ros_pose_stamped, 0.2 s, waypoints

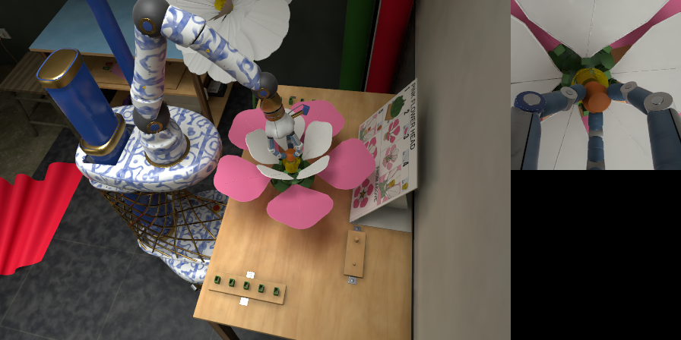R 485 11 963, 27 -13 -95, 7 -99 15, 27, tips 0 -21 146, 19 12 146, -19 11 146. Base. Camera 635 -702 1933, -21 53 -82, 97 21 -11
pose: {position: {x: 0.4850, y: 0.0106, z: 0.9634}, orientation: {x: 0.988, y: 0.044, z: 0.133, w: 0.072}}
gripper: {position: 0.0274}
thumb: {thumb_x: 0.0000, thumb_y: -0.0212, thumb_z: 0.1456}
index: {index_x: 0.0193, index_y: 0.0117, index_z: 0.1461}
middle: {middle_x: -0.0186, middle_y: 0.0105, middle_z: 0.1462}
base: {forward: 0.0000, left: 0.0000, turn_left: 0.000}

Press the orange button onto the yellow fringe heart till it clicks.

pose: {position: {x: 0.4849, y: 0.0109, z: 0.9655}, orientation: {x: 0.988, y: 0.044, z: 0.132, w: 0.072}}
gripper: {position: 0.0124}
thumb: {thumb_x: 0.0000, thumb_y: -0.0097, thumb_z: 0.1408}
index: {index_x: 0.0033, index_y: 0.0027, index_z: 0.1382}
middle: {middle_x: -0.0027, middle_y: 0.0014, middle_z: 0.1382}
base: {forward: 0.0000, left: 0.0001, turn_left: 0.000}
